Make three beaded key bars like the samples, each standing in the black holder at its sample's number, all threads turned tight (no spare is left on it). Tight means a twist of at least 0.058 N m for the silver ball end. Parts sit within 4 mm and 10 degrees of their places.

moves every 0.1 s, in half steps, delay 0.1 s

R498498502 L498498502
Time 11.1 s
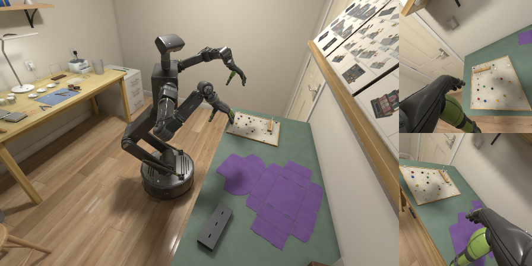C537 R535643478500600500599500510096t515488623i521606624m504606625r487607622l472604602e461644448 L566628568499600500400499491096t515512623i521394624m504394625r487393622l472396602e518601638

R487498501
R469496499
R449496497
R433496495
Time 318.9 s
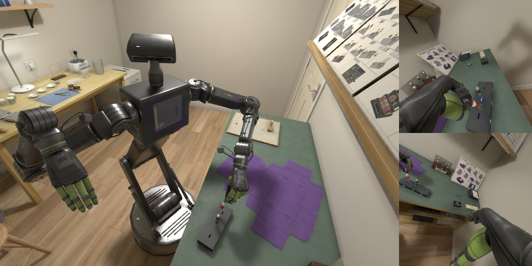C537 R420620339501600500573500432096t515488623i521606624m504606625r487607622l472604602e360632369 L537677373469591472491527596003t515462624i524443625m506445624r490457556l478458551e572623482

Li498512495
Lt503487495i498511495m500504498
L501498504t503488496
Lt502489496i497510496m499503498
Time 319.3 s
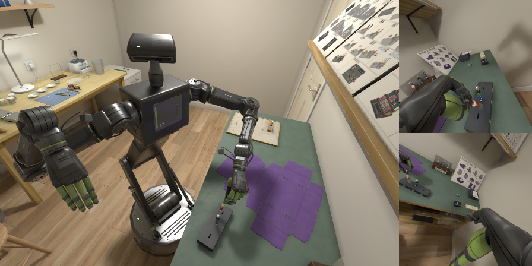C537 R420620339501600500573500432096t515488623i521606624m504606625r487607622l472604602e360632369 L537678373468590471491527596003t515462624i524444625m507444625r490457556l478458551e572624482

hold
hold
Lt503487495i498511495m500504498
Lt503486495i497512495m500505498
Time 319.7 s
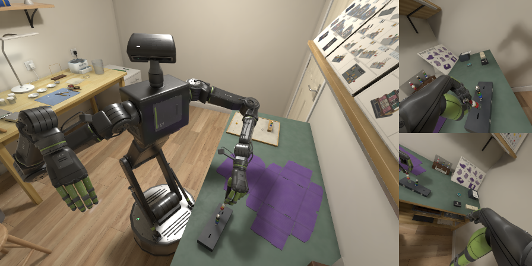C537 R420620339501600500573500432096t515488623i521606624m504606625r487607622l472604602e360632369 L537678374468590471491527596002t514462623i524444625m506444624r490457556l478458551e572624482

L501498504t504485495i497513495
L501496506t504484494m500506497
hold
Lt503485495i498512495m500505498
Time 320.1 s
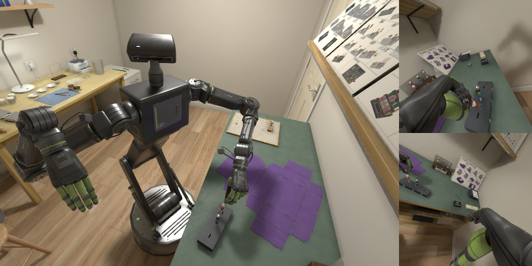C537 R420620339501600500573500432096t515488623i521606624m504606625r487607622l472604602e360632369 L537678374468590471491527596002t515461624i523443625m506445624r490457556l478458551e572623483

L500498502t503486495m500504498
L500500502t502487495
L499506504502500498500t502488496
L499510504505500497500i497511496m500503498
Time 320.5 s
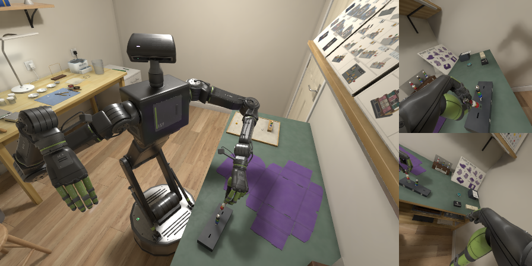C537 R420620339501600500573500432096t515488623i521606624m504606625r487607622l472604602e360632369 L537679374469591473491526596002t514462624i524444625m506445625r490457556l478458551e572624483

L499512504
L501510504t503488496i498510496
L507508506t503489496
L513504507
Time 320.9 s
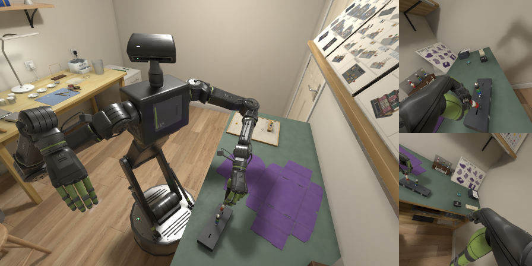C537 R420620339501600500573500432096t515488623i521606624m504606625r487607622l472604602e360632369 L538681375470591473491525596003t514462624i524444625m506444624r490457556l478458551e572625482

L511502507
Lt503488496i497510496
Lt503487495i497511495m500504498
Lt503489496i498510496m501503498
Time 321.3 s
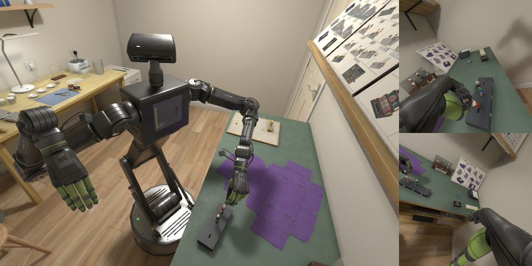C537 R420620339500600500573500432096t515488623i521606624m504606625r487607622l472604602e360632369 L539681375469591473491525596003t514462624i523444625m506444624r490457556l478458551e572624483

hold
Lt504487496m500504498
hold
Lt503486495i497511496
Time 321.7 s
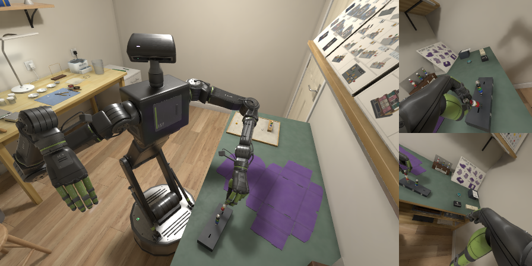C537 R420620339501600500573500432096t515488623i521606624m504606625r487607622l472604602e360632369 L539681375470591473491525596002t514462624i524444625m506444624r490457556l478458551e572624483

hold
L506500501
L510502500t503488496i497510496
L512500501498502500500
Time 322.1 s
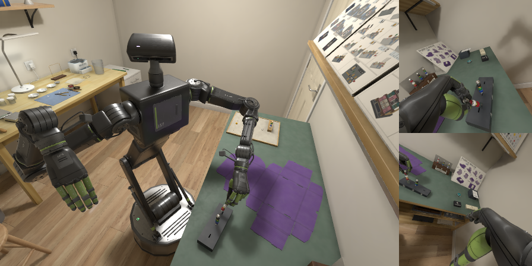C537 R420620339501600500573500432096t515488623i521606624m504606625r487607622l472604602e360632369 L540682375469591473491525596002t514462624i524444625m506444624r490457556l478458551e572624483

L514498503t502487495i499506498
L514500503498500498500i499506498
L507500506499498496500
L497500512497496487500
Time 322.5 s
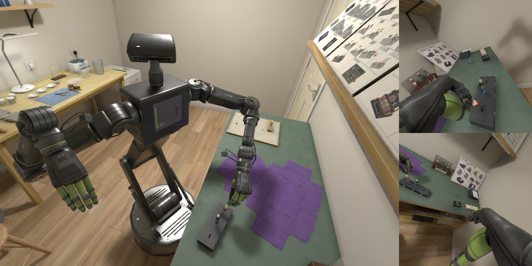C537 R420620339500600500573500432096t515488623i521606624m504606625r487607622l472604602e360632369 L542682375472592472492527596002t515461623i524443625m506444625r490457556l478458551e572623483

L488498516494492480500
L484496515493490478500i498509497m500506497
L486496515497492477500t502486495i497510496m500507496
L490494510505494479500
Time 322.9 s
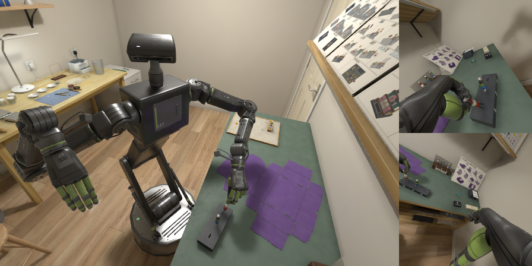C537 R420620339501600500573500432096t515488623i521606624m504606625r487607622l472604602e360632369 L540682378486594468491531595002t515461623i524443625m506444625r490457556l478458551e571632488

L491492502512496482500
L491492494517500487500i498509497
L492494492517500489500
L492498492514500491500
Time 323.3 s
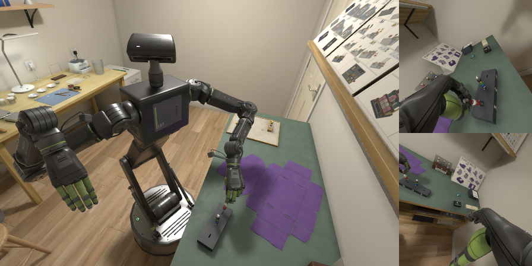C537 R420620339501600500573500432096t515488623i521606624m504606625r487607622l472604602e360632369 L538681377498598479493521598003t515461624i524443625m506444624r490457556l478458551e570629481

L491500494512500492500
L493502496510500494500
L495502497510500494500
L497500497507500495500m500505498
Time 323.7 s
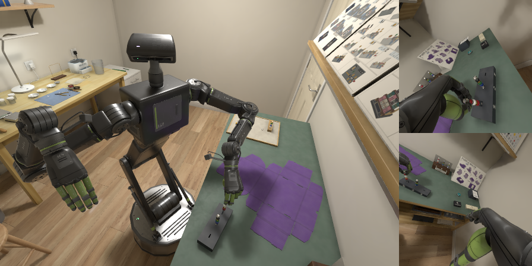C537 R420620339500600500573500432096t515488623i521606624m504606625r487607622l472604602e360632369 L537681375502599485494515599003t515462624i524443625m506444624r490457556l478458551e570627476

hold
hold
L499500504
L497502503502500500500t501487495i499508497
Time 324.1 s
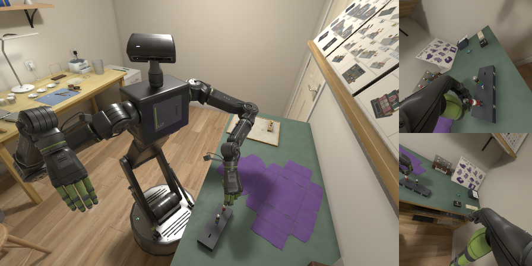C537 R420620339501600500573500432096t515488623i521606624m504606625r487607622l472604602e360632369 L537681375503599487494514599003t515461624i524443625m506444625r490457556l478458551e569627474

L495504497507500495500
L490506490512500492500
L492504492510500494500
hold
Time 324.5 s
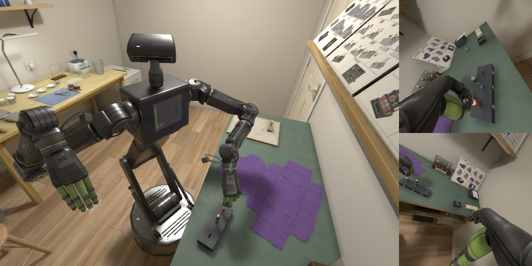C537 R420620339500600500573500432096t515488623i521606624m504606625r487607622l472604602e360632369 L536683373506600493494508600002t514461623i525443625m506444625r490457556l478458551e568626469

hold
hold
hold
L500496500502500500500
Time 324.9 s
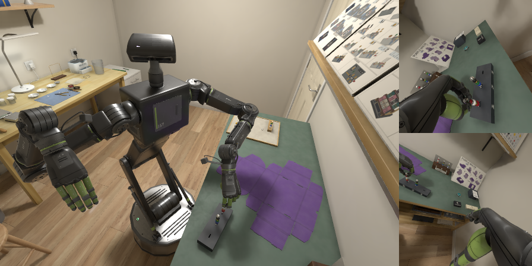C537 R420620339500600500573500432096t515488623i521606624m504606625r487607622l472604602e360632369 L536683374506600493494507600002t514461623i525443625m506444625r490457556l478458551e568626469

L498496498504500499500
L495500495
L493506494
L495508495507500508500
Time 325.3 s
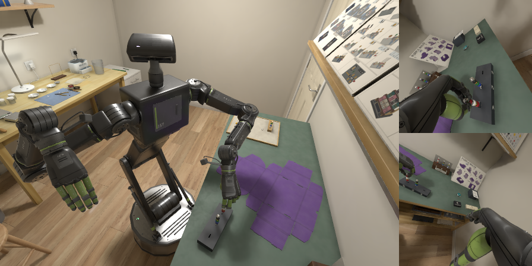C537 R420620339501600500573500432096t515488623i521606624m504606625r487607622l472604602e360632369 L535684372506600495494505600002t514461623i525443625m506444625r490457556l478458551e567626467

L499504496511500515500
L501498496t503488496i497509497m499506497
hold
hold
